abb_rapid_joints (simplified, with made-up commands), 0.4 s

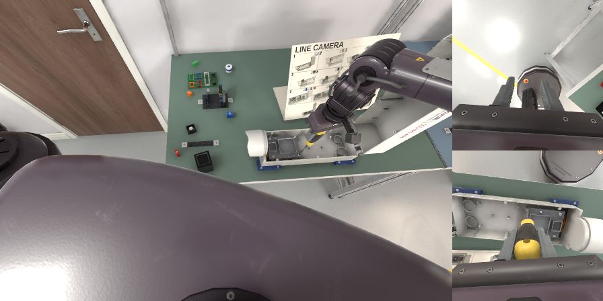R joints 93 33 -110 94 -71 1 115, 488 -144 1045, 0 0 -100, -58 81 0, 31. L joints 67 136 -101 121 -58 1 -46, 108 539 1054, -1 0 -100, 87 -50 0, 44. Torso joints 913. Base. Head 20 66. Camera 109 23 1600, 38 14 -91, 34 -94 0
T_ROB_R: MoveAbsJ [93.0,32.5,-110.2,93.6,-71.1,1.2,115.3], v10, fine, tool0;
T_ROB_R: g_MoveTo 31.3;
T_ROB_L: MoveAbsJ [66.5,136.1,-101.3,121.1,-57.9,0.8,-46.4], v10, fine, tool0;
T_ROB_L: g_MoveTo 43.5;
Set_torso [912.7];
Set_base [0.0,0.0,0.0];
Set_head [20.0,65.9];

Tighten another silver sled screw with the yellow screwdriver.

T_ROB_R: MoveAbsJ [91.3,32.7,-108.3,92.8,-72.5,0.1,140.5], v20, fine, tool0;
T_ROB_R: g_MoveTo 0.0;
T_ROB_L: MoveAbsJ [66.4,136.1,-101.1,121.2,-57.9,0.8,-46.3], v10, fine, tool0;
Set_base [0.1,-0.1,0.0];
